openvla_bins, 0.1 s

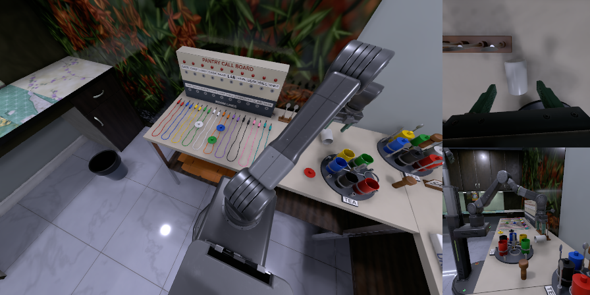R 615 -106 803, 0 57 82, 96 22 -15, 76. Base. Camera 699, 0 -57 -82

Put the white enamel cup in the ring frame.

128 130 131 128 129 128 175 128 128 128
